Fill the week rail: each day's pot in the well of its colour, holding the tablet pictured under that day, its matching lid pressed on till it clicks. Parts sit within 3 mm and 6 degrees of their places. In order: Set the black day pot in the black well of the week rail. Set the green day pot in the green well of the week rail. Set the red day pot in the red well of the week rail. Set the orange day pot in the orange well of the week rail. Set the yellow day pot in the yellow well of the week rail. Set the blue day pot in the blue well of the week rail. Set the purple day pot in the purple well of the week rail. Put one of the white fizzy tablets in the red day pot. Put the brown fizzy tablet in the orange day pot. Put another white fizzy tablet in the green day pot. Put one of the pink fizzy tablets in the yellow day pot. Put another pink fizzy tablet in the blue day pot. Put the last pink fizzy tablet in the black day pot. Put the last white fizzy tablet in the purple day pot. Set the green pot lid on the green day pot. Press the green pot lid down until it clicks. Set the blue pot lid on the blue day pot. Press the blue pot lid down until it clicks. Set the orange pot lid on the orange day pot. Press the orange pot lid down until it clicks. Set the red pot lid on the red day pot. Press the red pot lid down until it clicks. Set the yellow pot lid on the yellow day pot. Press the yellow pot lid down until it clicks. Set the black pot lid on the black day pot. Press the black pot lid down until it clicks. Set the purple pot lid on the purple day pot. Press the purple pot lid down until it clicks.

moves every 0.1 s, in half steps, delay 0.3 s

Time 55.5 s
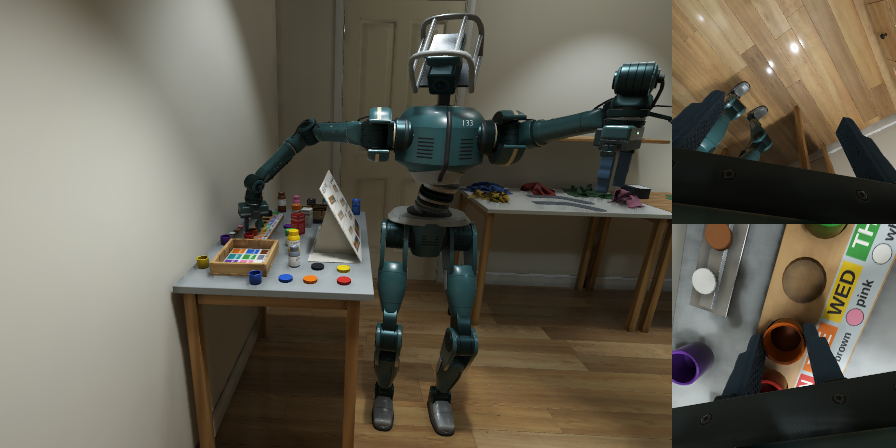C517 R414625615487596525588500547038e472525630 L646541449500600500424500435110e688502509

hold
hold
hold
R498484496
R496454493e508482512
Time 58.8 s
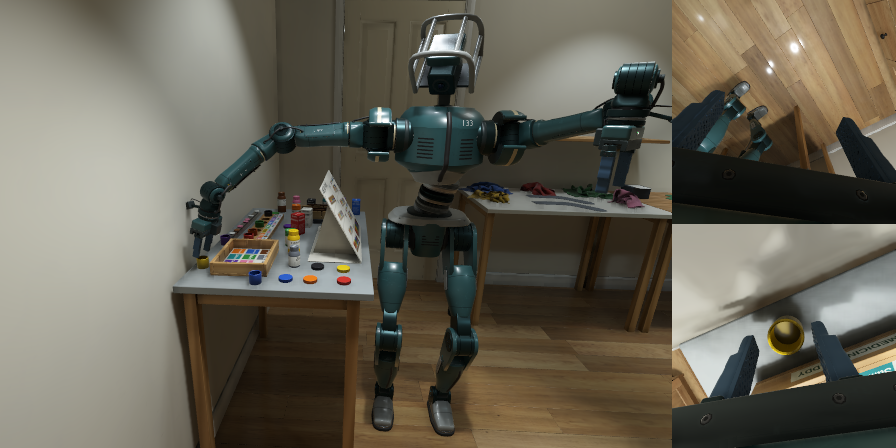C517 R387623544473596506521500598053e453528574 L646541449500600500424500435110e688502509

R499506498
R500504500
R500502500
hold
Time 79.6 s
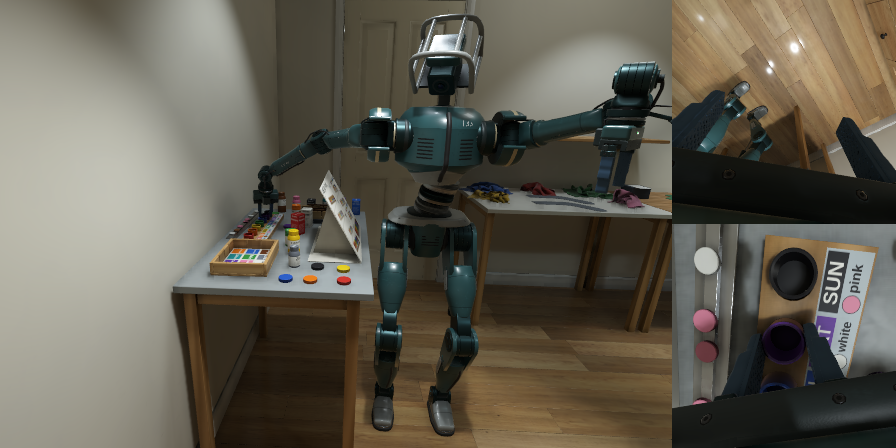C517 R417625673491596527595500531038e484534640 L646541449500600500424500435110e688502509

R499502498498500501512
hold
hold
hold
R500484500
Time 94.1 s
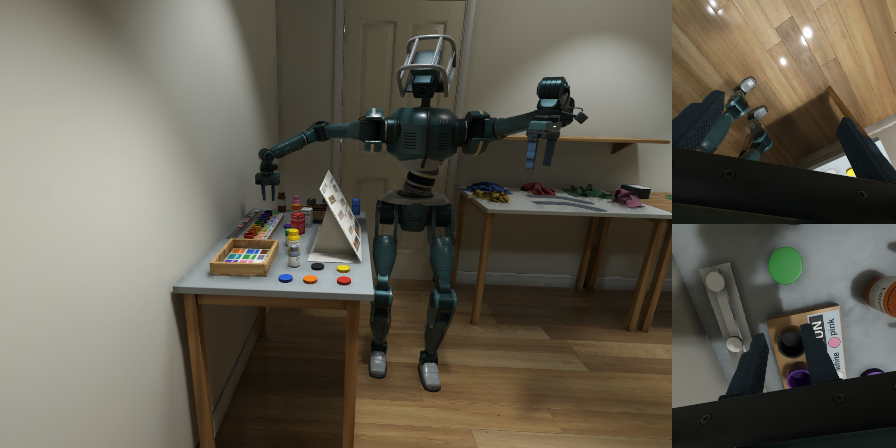C517 R417610694500599514600501497033e481528716 L650541529500600500424500435110e691502590

hold
R475512494495500504505
R449524487490500507500
R428534479486500509500
R419536479486500511500
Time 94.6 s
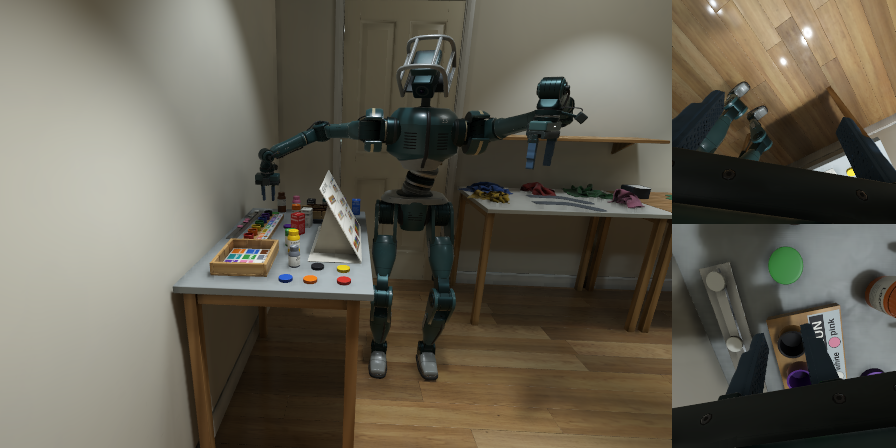C517 R417610695500599514600501497033e480529716 L650541530500600500424500435110e691502590

R424534481488500512500
R439526485489500510500e474540455
R467514492
R488506497
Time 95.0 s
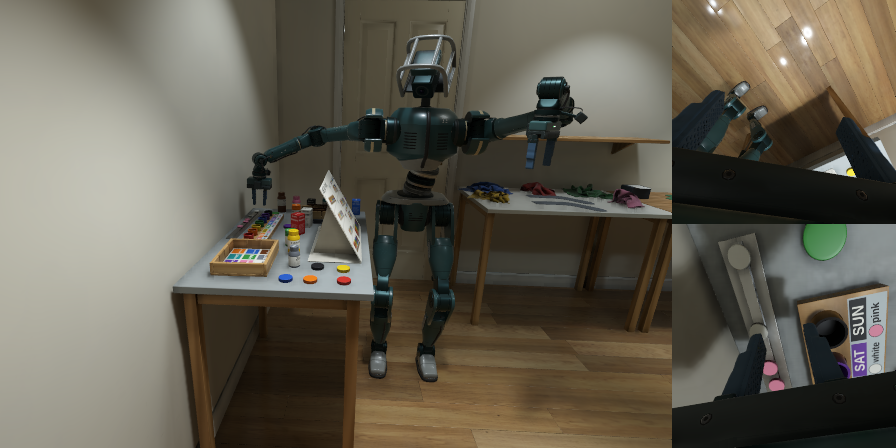C517 R402617691493600504600507497038e473537706 L650541530500600500424500435110e691502590

R498500501501500502500
hold
hold
hold
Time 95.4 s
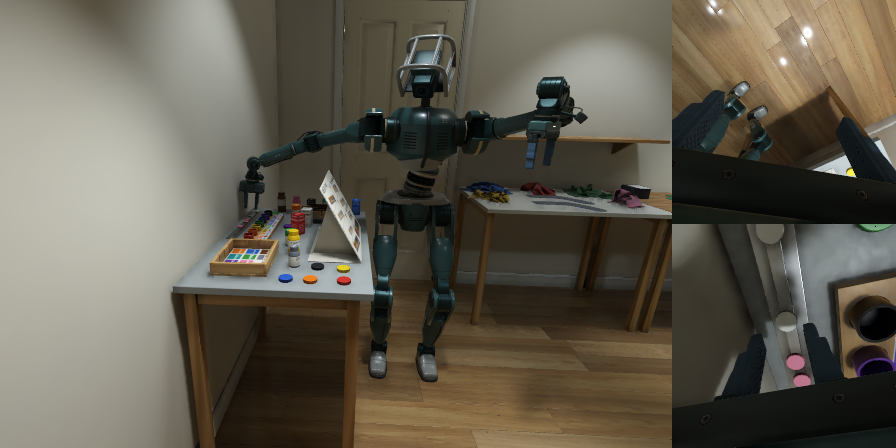C517 R396620689490600500599510496038e471540702 L650541530500600500424500435110e691502590

hold
hold
R501502497
hold
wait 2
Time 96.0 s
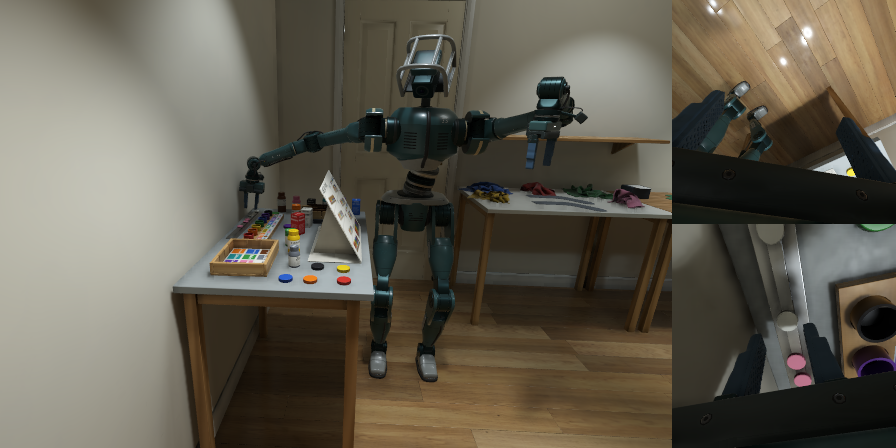C517 R396620689490599500599510496038e471540703 L650541530500600500424500435110e691502590

R498516501
R499534503
R499542503
R500538500
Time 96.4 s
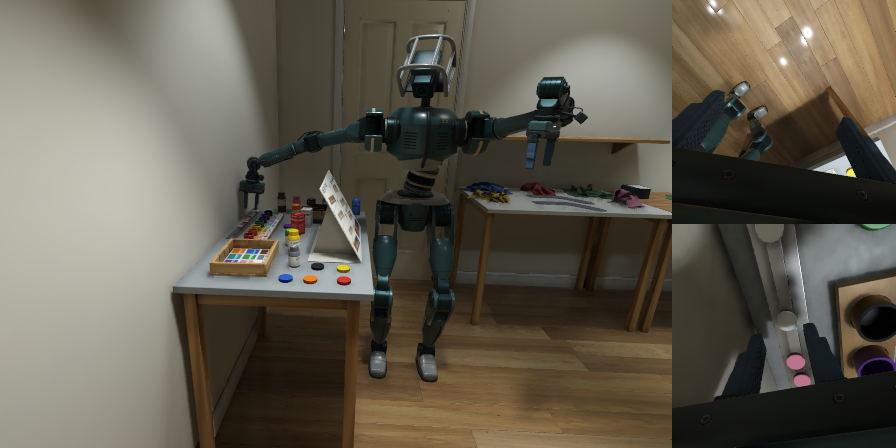C517 R396621689490599500599510496038e471541702 L650541530500600500424500435110e691502590

R500528500
R500520500501500502483
R500510500
R500506500
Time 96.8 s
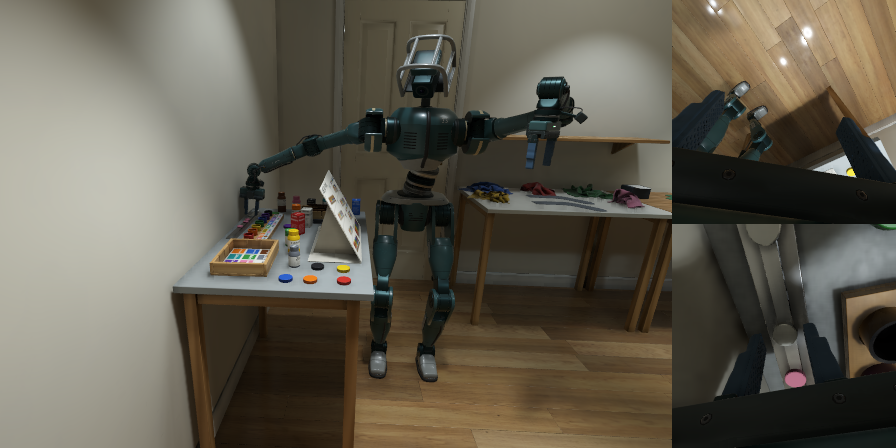C517 R396629689490599500599510496038e470545699 L650541530500600500424500435110e691502590

hold
hold
hold
R500502500500500500496
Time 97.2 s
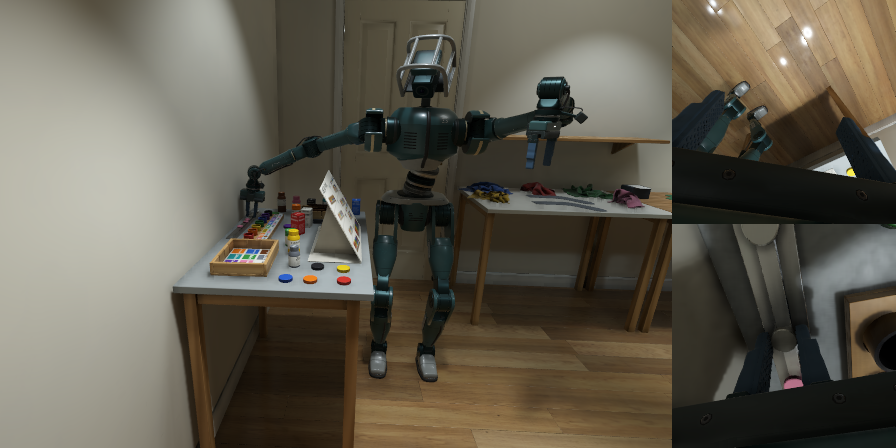C517 R396630689489599501599511496024e470546698 L650541530500600500424500435110e691502590

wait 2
R507478488499500498500
R515456471
R525450446500500496500e507470523
R533458426499500494500e502474513
R537470411499500494500e494478501
R540480409499500494500e490482494
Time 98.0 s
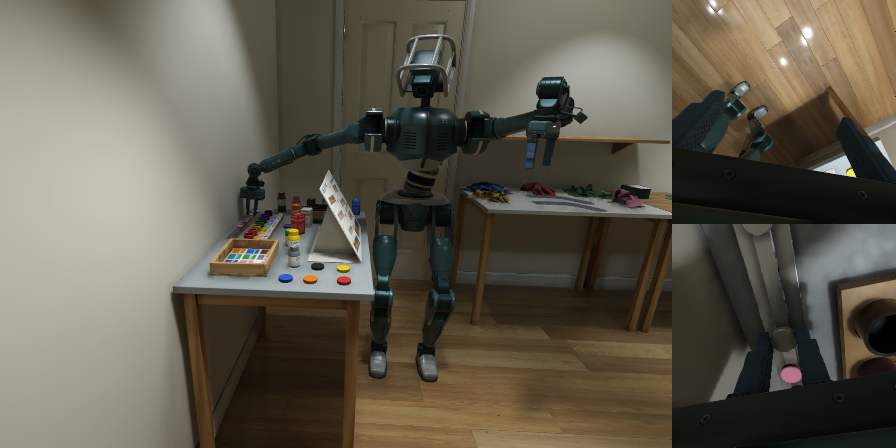C517 R398624685490599501599510496024e471541702 L650541530500600500424500435110e691502590

R542490408499500494500e489490487
R541494407498500492500e485492478
R541498407500500491500e481496469
R540500409501500493500e479498466
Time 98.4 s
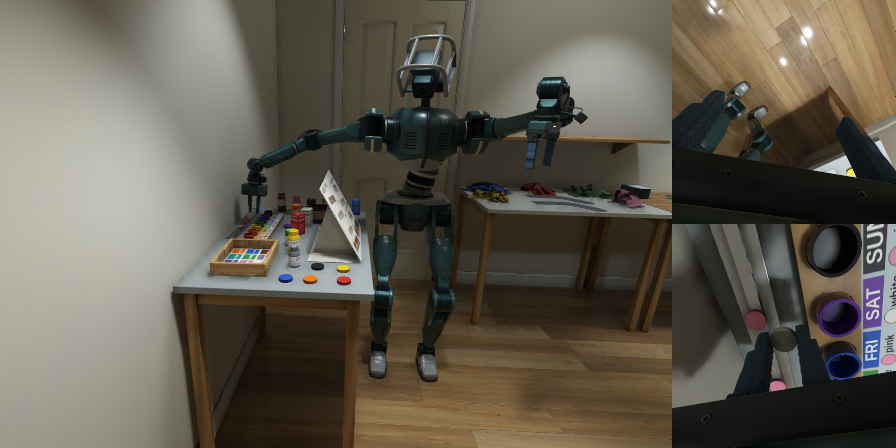C517 R406619667494600500600506496024e470537702 L650541530500600500424500435110e691502590

R532508424500498496500
R523514447498498496500
R513516472
R505512491
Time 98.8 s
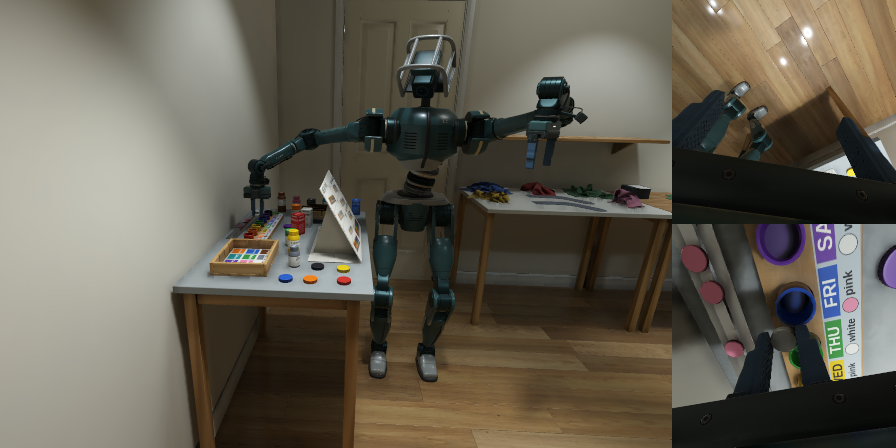C517 R414618648498600501600502496024e465536695 L650541530500600500424500435110e691502590

R500508500
hold
R500500500
hold
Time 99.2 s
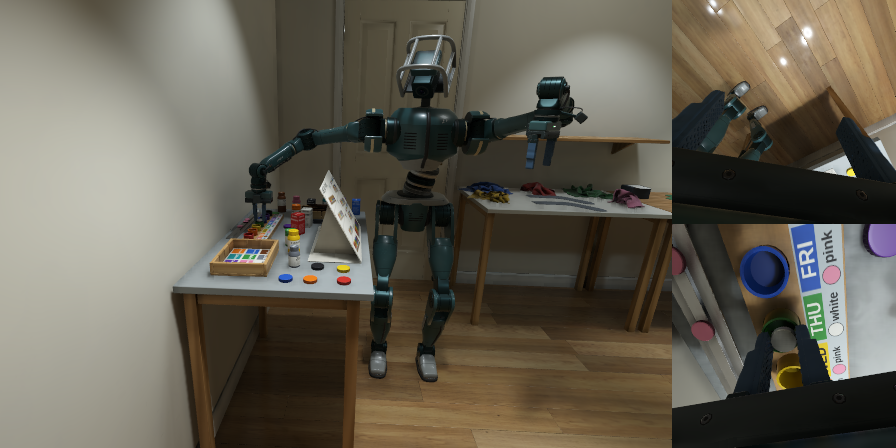C517 R416621643500600500600500497024e464537693 L650541530500600500424500435110e691502590

hold
R498500501
R496500500
hold
R498500501500502500510
R500500500500502500509
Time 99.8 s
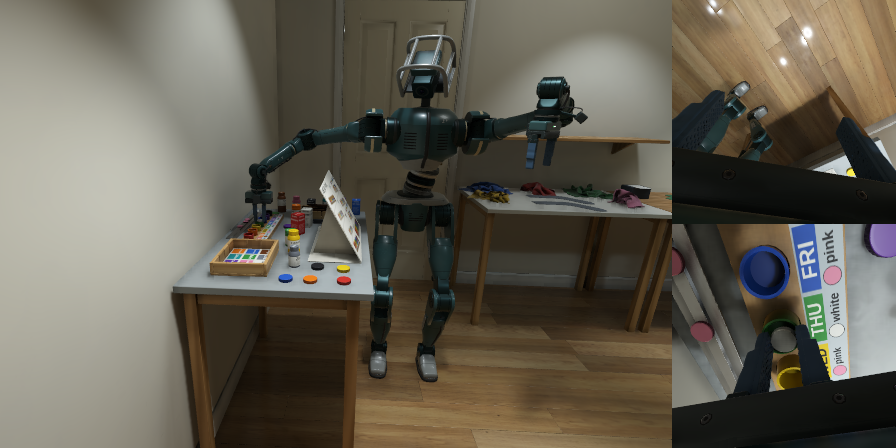C517 R416622643500600500600500497024e464537692 L650541530500600500424500435110e691502590

R500500500500500500500
hold
R496498502
R479484503496500502500
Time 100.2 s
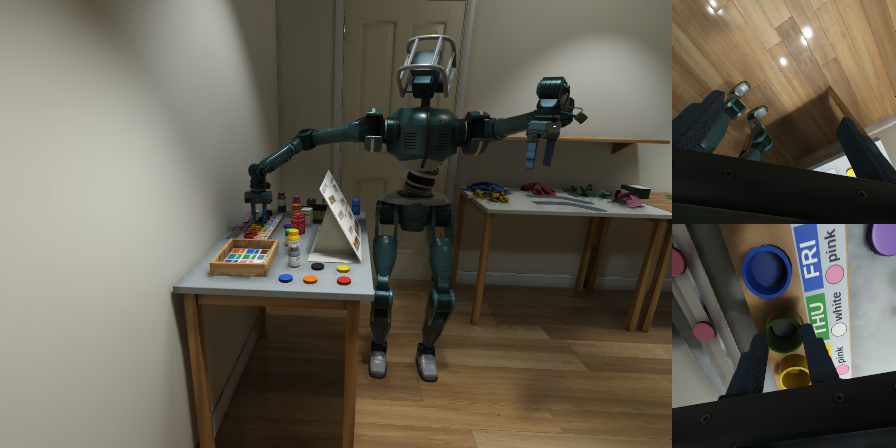C517 R416622643500600500600500496033e464537692 L650541530500600500424500435110e691502590

R457472508489500505505e506506508
R426478512481502511500e505518502
R403494516474502515500e502524490
R412508516477502513500e496526478
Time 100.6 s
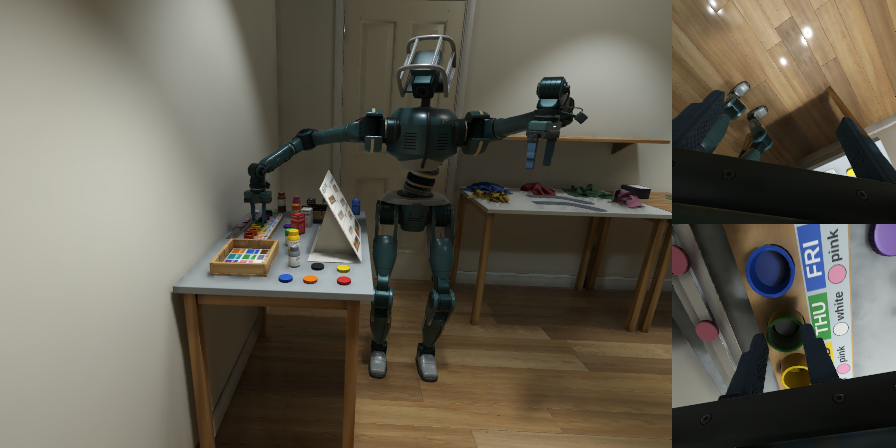C517 R413619643499600498600501497033e464537693 L650541530500600500424500435110e691502590

R433512513483500511500
R464508504492500506500
hold
hold
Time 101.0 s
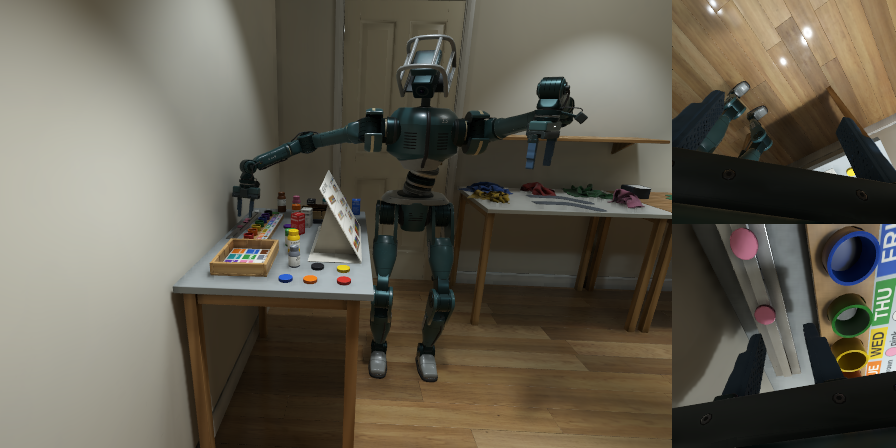C517 R396619647491598482599508494038e464542689 L650541530500600500424500435110e691502590

hold
R503518501
R503536501
R502544499
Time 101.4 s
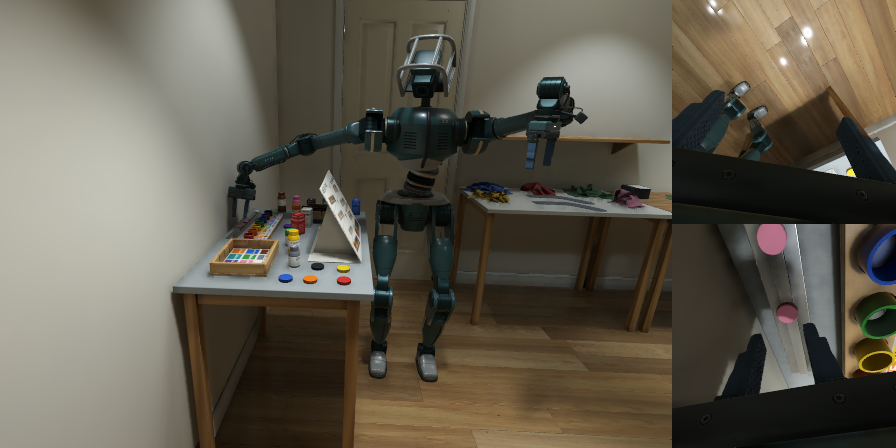C517 R393619647489597480599510494038e464542688 L650541530500600500424500435110e691502590

R499538498
R499528498
R500520500500500500483e505522493
R501512502e506522499
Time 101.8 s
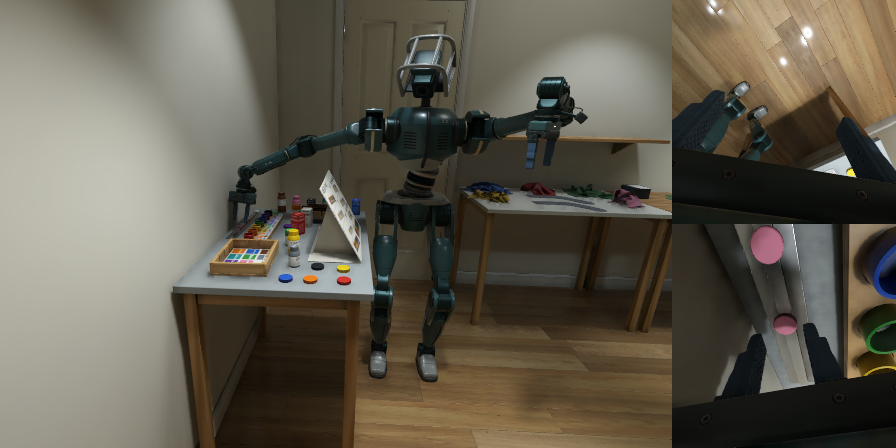C517 R393626647489597480599510494038e463546685 L650541530500600500424500435110e691502590

Re507518501
R499500498
hold
R500502500
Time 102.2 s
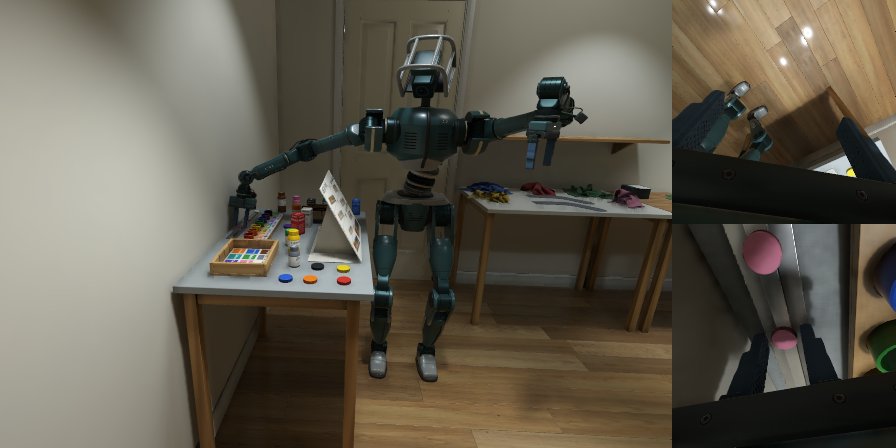C517 R393630647489597480599510494025e464550684 L650541530500600500424500435110e691502590

R500500500500500500496
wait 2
R505466497
R514436489
R543434466499498494500
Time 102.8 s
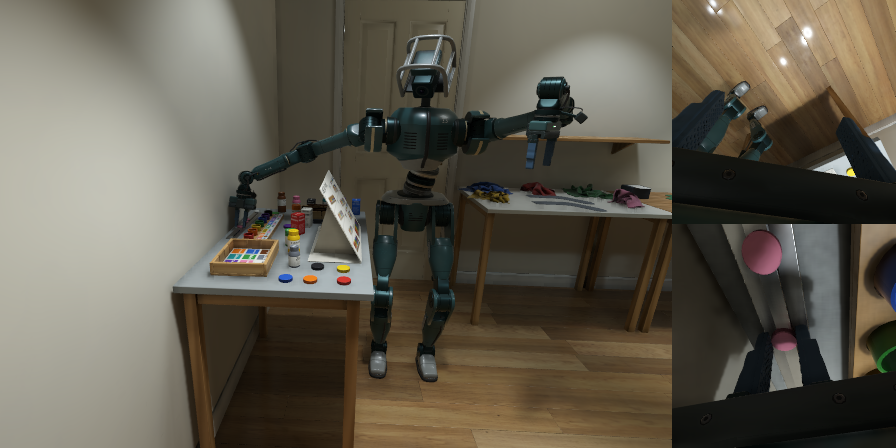C517 R393630647489597480599510494024e464550684 L650541530500600500424500435110e691502590

R570452444499498489500
R585468432500498487500e506486522
R583480433497496486500e502496508
R564504449497498490500e500502500
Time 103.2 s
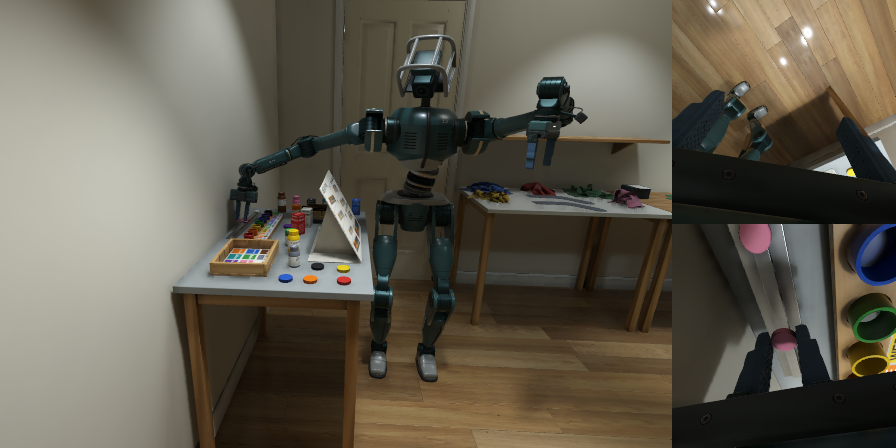C517 R399619642491598480600508495024e465543691 L650541530500600500424500435110e691502590

R543528466499498494500e498506492
R519530484
R505520493
hold
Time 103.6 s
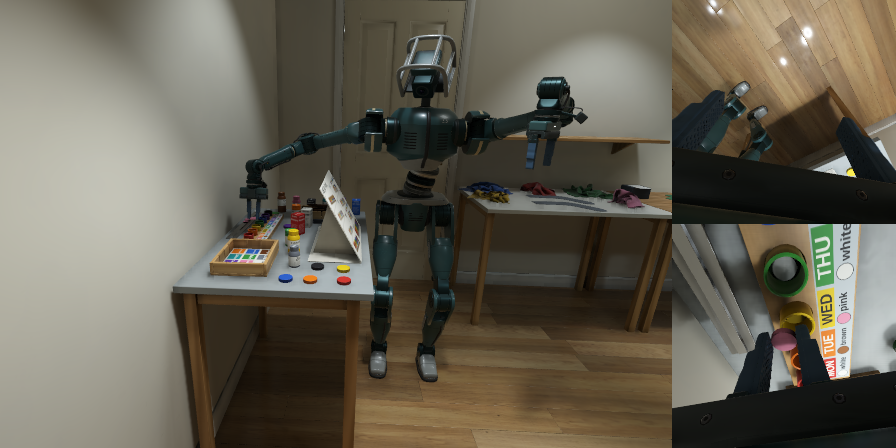C517 R414617630498598479600501496024e465542692 L650541530500600500424500435110e691502590

hold
hold
hold
R496502502
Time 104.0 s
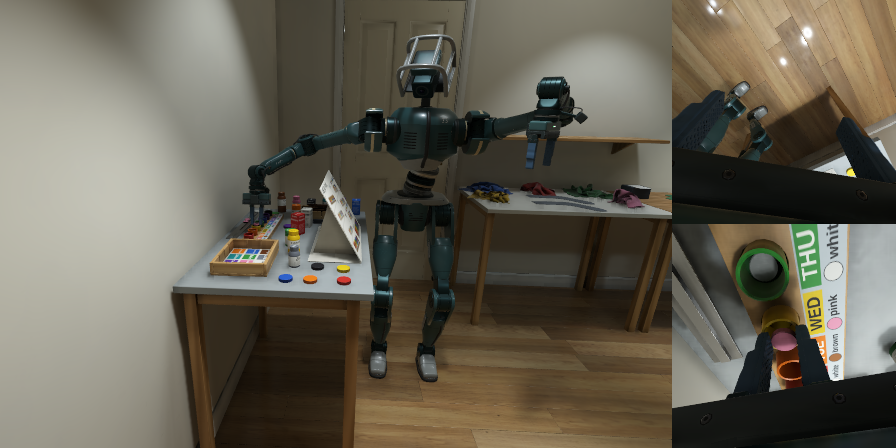C517 R416621628499598479600500497024e465543691 L650541530500600500424500435110e691502590

R495504503
hold
R498500501500502500510
R500500500500500500509
R500500500500500500500
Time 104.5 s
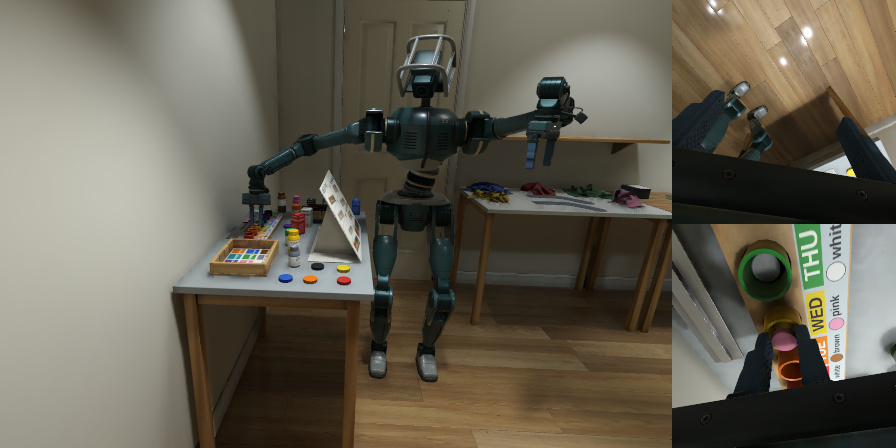C517 R415621629499598479600500497024e465543691 L650541530500600500424500435110e691502590

hold
R499498503
R491486518503500501500
R481476538506500504505
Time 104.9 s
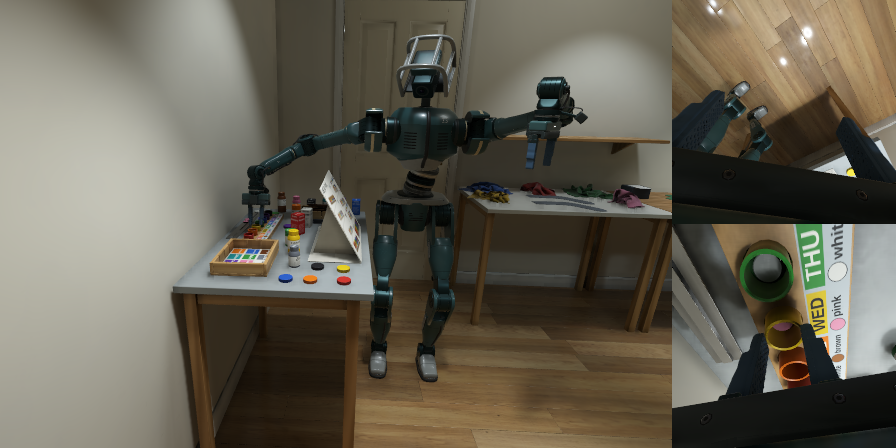C517 R415621629499598479600500496033e465543691 L650541530500600500424500435110e691502590

R469480560511502504500e506492517
R459492576513502505500e507494514
R452498585514502506500e506494513
R453500587514500506500e502490508
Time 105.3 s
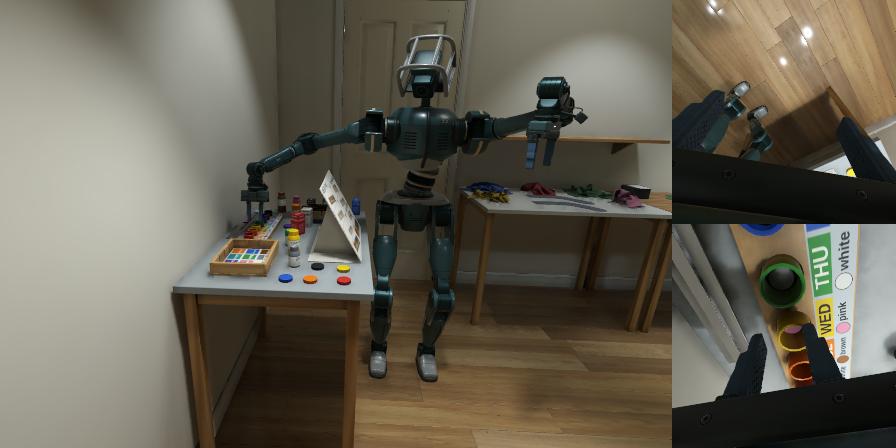C517 R411618636497599483600502496038e466541693 L650541530500600500424500435110e691502590

R453504587515500508500e500494504
R454508584515500508500e497498499
R460512573512500507500
R469512555511500504500
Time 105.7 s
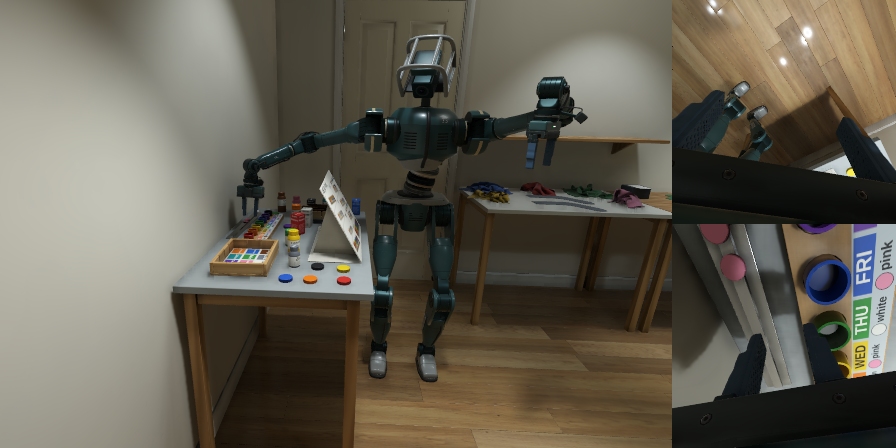C517 R402618654493600493600507496038e466540695 L650541530500600500424500435110e691502590

R484508530
R494504510
hold
hold
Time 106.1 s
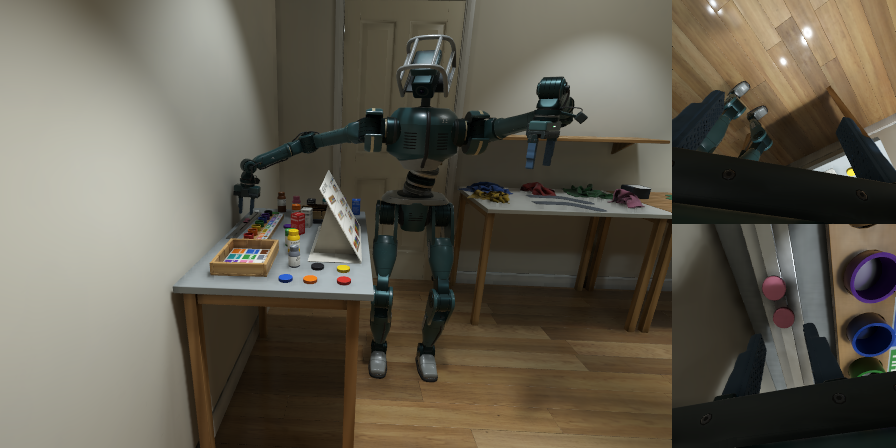C517 R395620666490600500599510496038e466540694 L650541530500600500424500435110e691502590

hold
hold
R500516500501500502500
R500534500
R500542500
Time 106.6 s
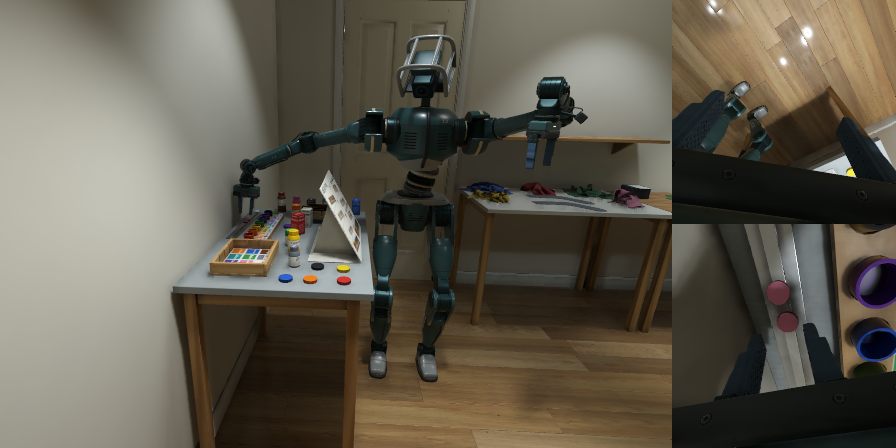C517 R395620666490600500599510496038e466540693 L650541530500600500424500435110e691502590

R499538498
R502528499
R502518499500500500483
R500510500
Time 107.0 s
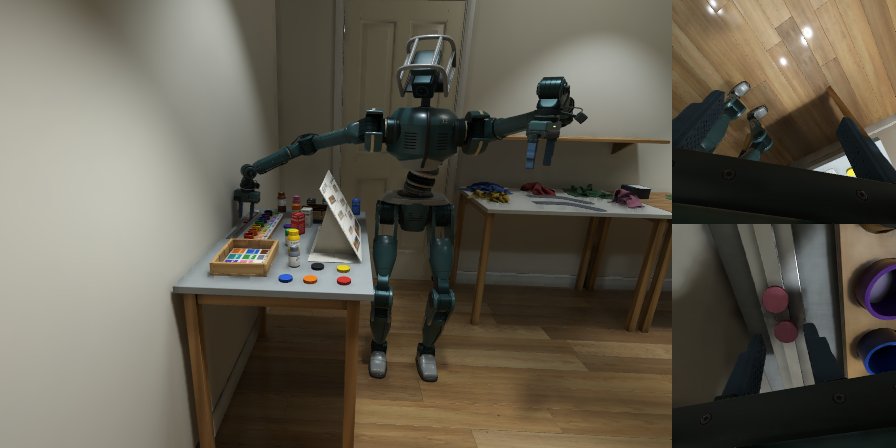C517 R395628666489599501599511497038e465543691 L650541530500600500424500435110e691502590

R498506501
hold
hold
hold
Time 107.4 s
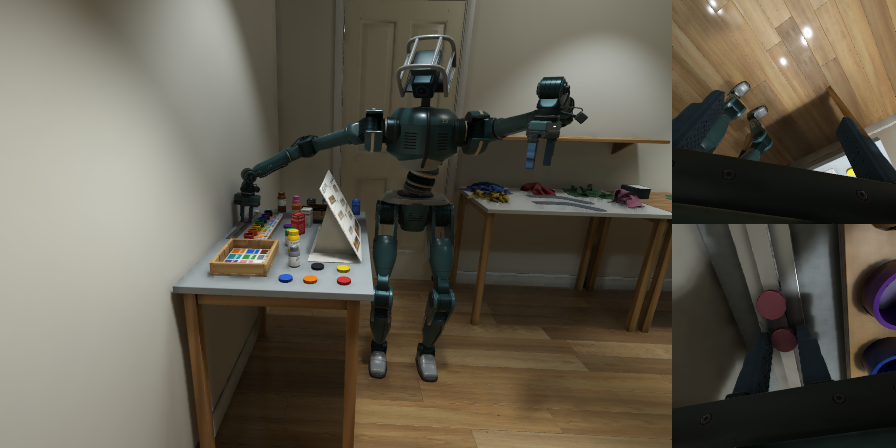C517 R395630666489599501599511497024e465545689 L650541530500600500424500435110e691502590

R500500500
R504476500e503492516
R512448497499500498500e509478531
R537438489499500494500
R562446477500500491500
R583462469500500487500
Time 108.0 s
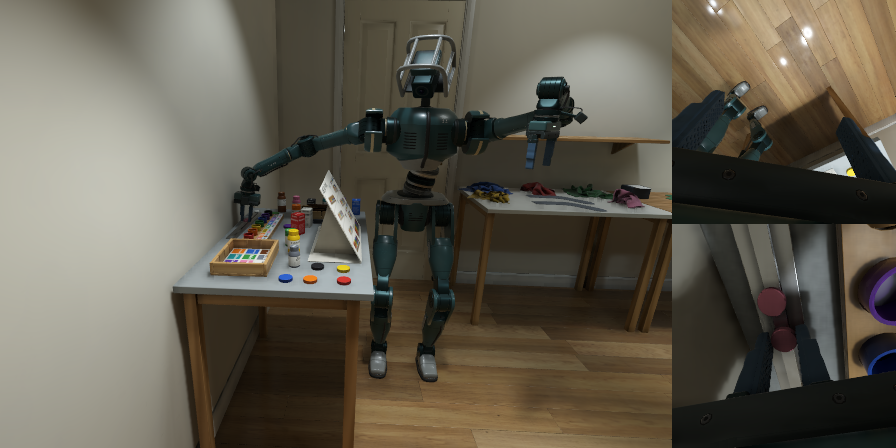C517 R396625665490599501599510496024e466542693 L649541530500600500424500435110e691502590

R587480469499500485500e519490535
R568506476498500487500
R541526484
R519528493
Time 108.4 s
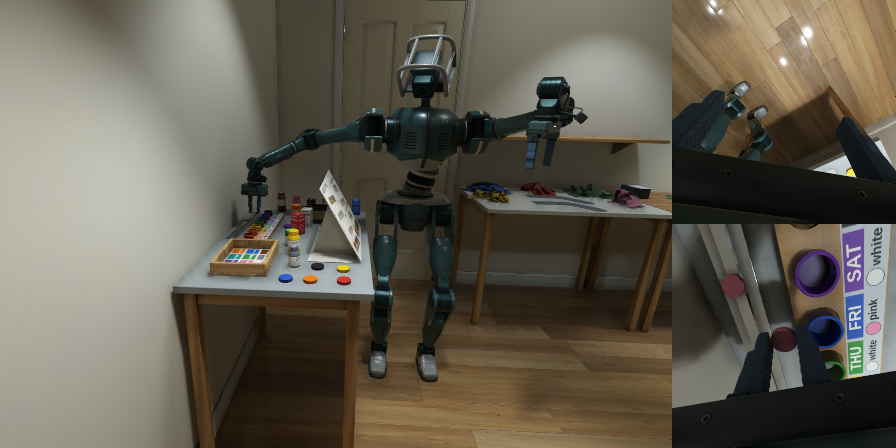C517 R411616660497600501600503497024e470537702 L650541530500600500424500435110e691502590

R505518497
hold
R500502500
hold
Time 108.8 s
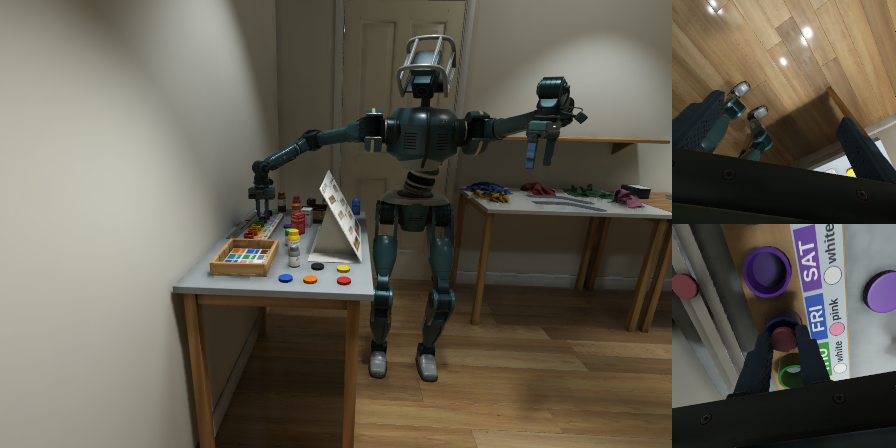C517 R416621658500600500600500496024e470538702 L650541530500600500424500435110e691502590

hold
R500502500
hold
R497502499
R497502499500500500510
R500502500500500500509
hold
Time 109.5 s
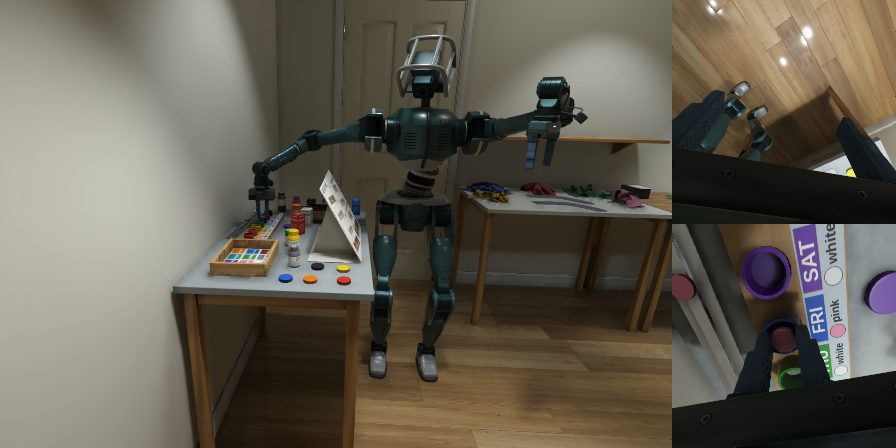C517 R416621658500600500600500496024e470538702 L650541530500600500424500435110e691502590

hold
R497496504
R477484518501500502500
R453474536501500506505
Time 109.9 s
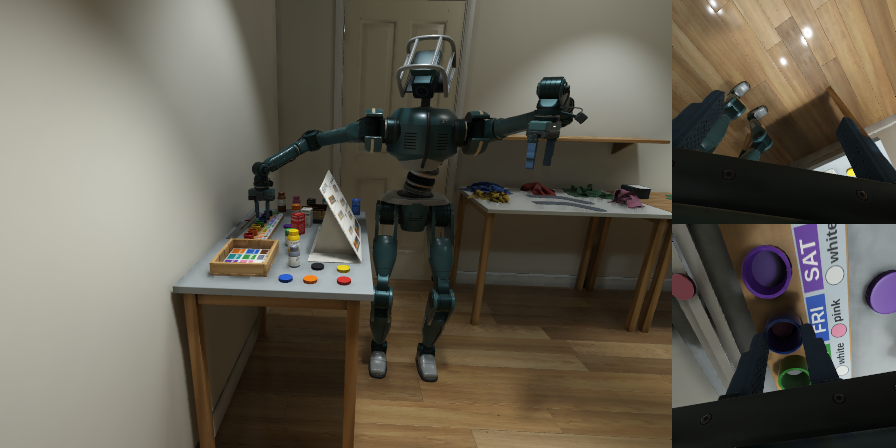C517 R416622658500600500600500496033e470538702 L650541530500600500424500435110e691502590

R428480553501500511500e497502495
R416496565500500513500e490512485
R421508561501500511500e488516475
R437514548500500509500
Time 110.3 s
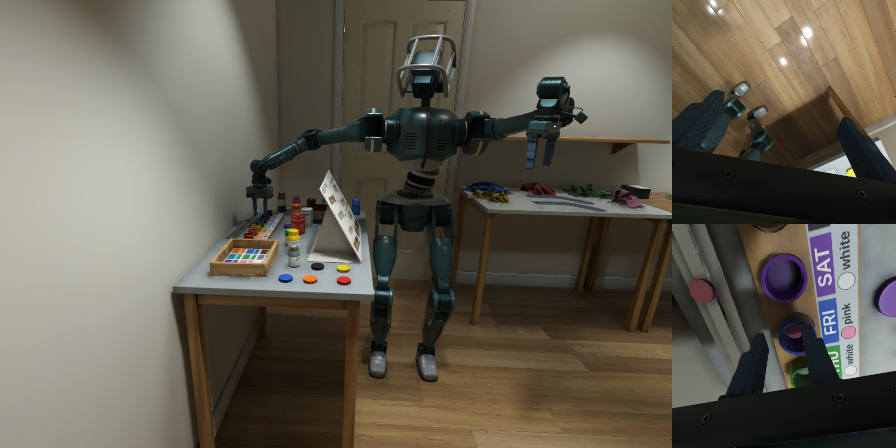C517 R410618663497600500600503497038e470538702 L650541530500600500424500435110e691502590

R462510527501500506500
hold
hold
R500500500
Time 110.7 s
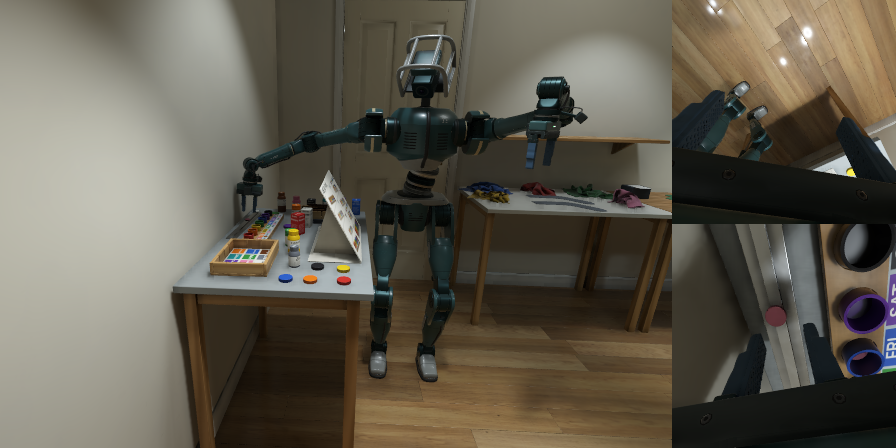C517 R395620674491600500599509496038e468541697 L650541530500600500424500435110e691502590

R500504500
R502518499
R503532496
R501540497
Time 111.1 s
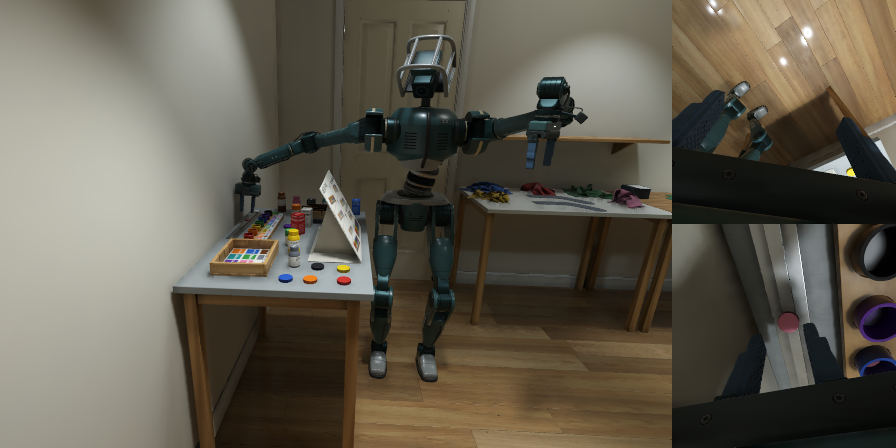C517 R395620675490599501599510496038e467541697 L650541530500600500424500435110e691502590

R500538500
R500530500
R500518500501500502483
R500510500
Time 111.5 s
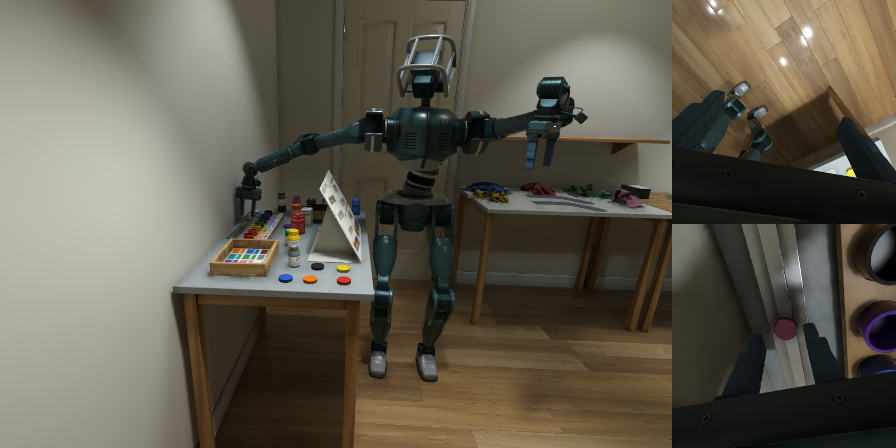C517 R395627674490599501599510496038e467544694 L650541530500600500424500435110e691502590

R501506502500500500500
hold
R500502500
hold
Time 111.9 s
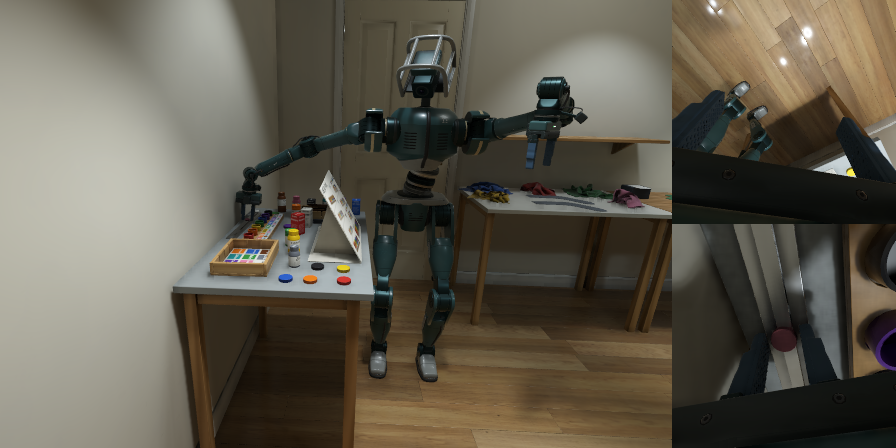C517 R395630674489599501599511496025e467545693 L650541530500600500424500435110e691502590

R500502500500500500496
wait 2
R504472503
R514444506e514470542
R542438522499500494500
R569450537499500489500
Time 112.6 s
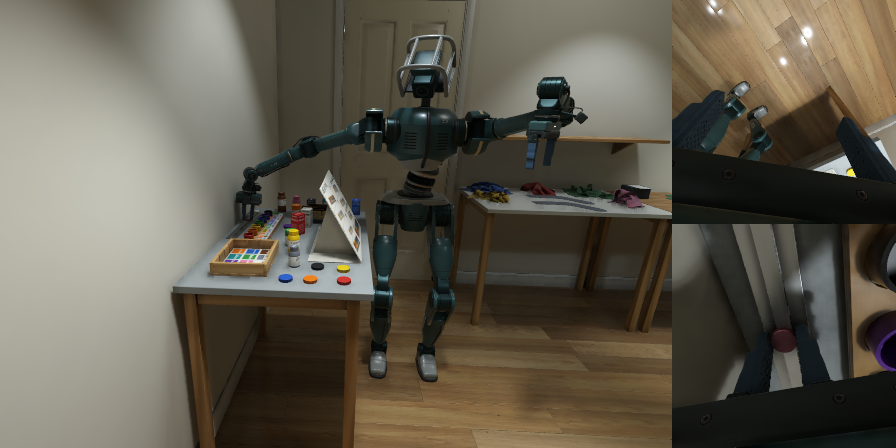C517 R395630675490599501599511496024e467544694 L650541530500600500424500435110e691502590

R586462549498500487500
R586476549498500487500e554478570
R570502539499500489500e542496546
R547524524
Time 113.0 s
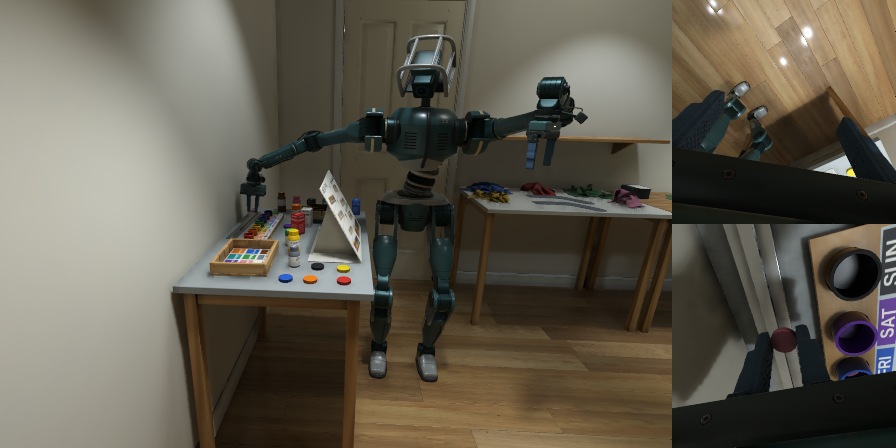C517 R405618680493600501600507497024e475537709 L650541530500600500424500435110e691502590

R520528510500500496500
R506520504
R500508500
hold
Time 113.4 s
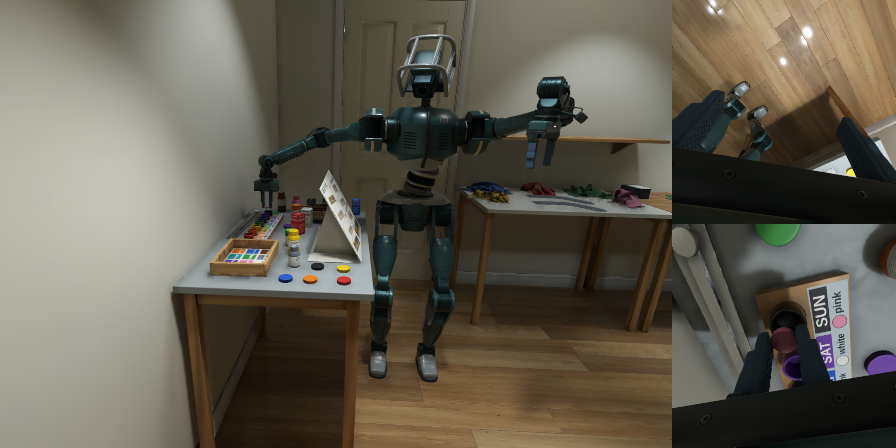C517 R418619687499600500600501496024e481537715 L650541530500600500424500435110e691502590

hold
R498502501
R497506499
hold
R499502498500500500510
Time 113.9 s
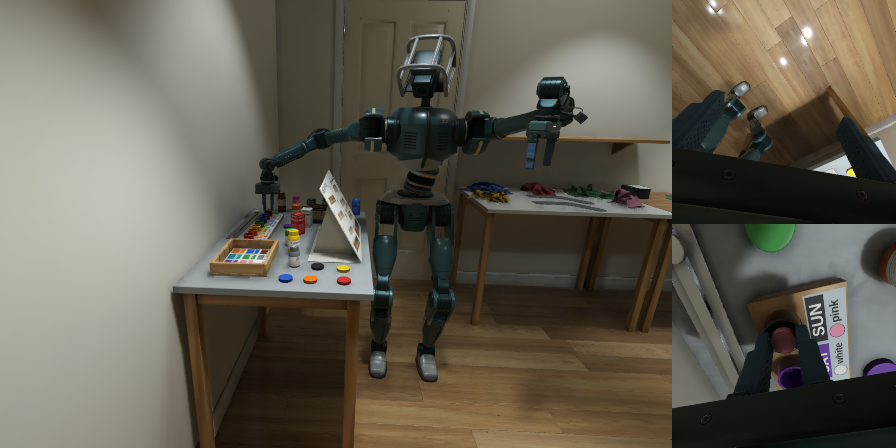C517 R418621687500600500600500496024e481537715 L650541530500600500424500435110e691502590

R500500500500500500509
hold
hold
R497498504
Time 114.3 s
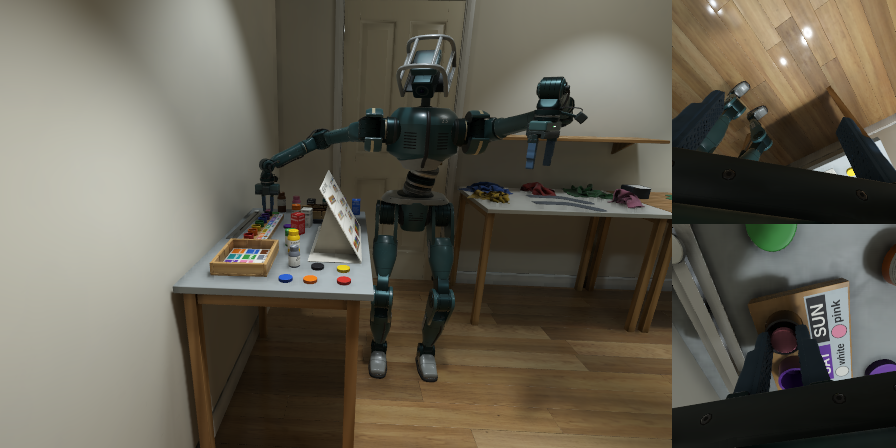C517 R418622687500600500600500496029e481537715 L650541530500600500424500435110e691502590

R486486518499500503500
R473476535500500504505
R458484556501500506500
R446496568500500509500
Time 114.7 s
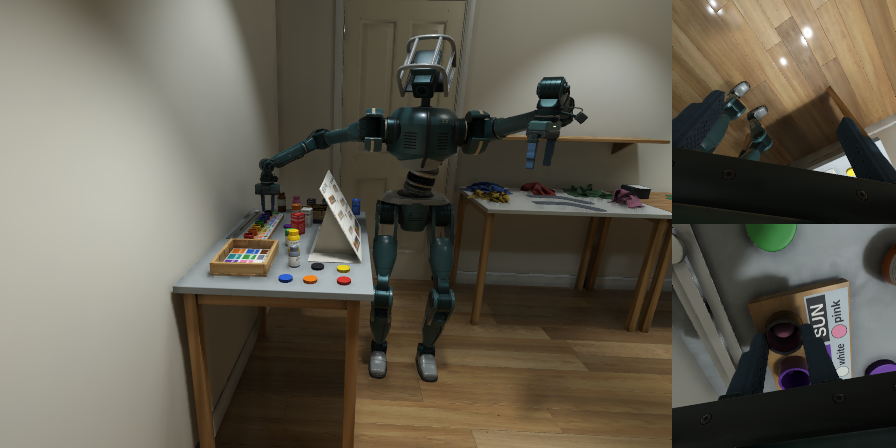C517 R417621687500600500600500496033e481537715 L650541530500600500424500435110e691502590

R441506575501500511500e485522483
R439506576501500511500e481526474
R448506567502500508500
R459504553501500506500
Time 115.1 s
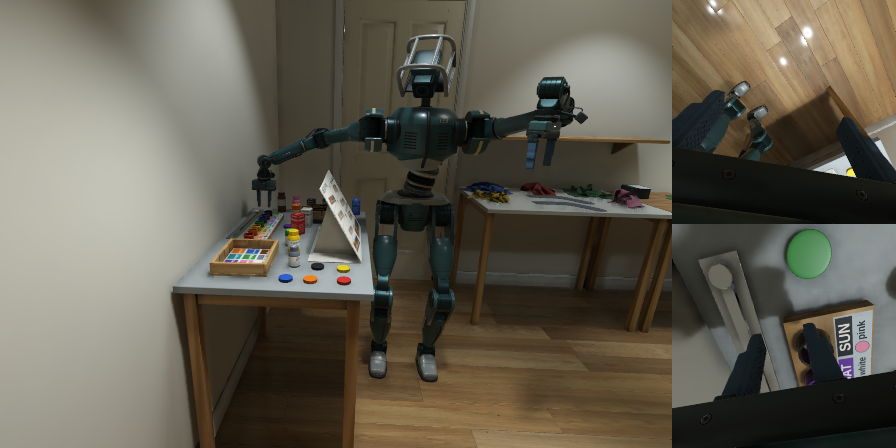C517 R408619700495600500600505496038e479538713 L650541530500600500424500435110e691502590

R477504531
R492502511502500504500
R498500501
hold
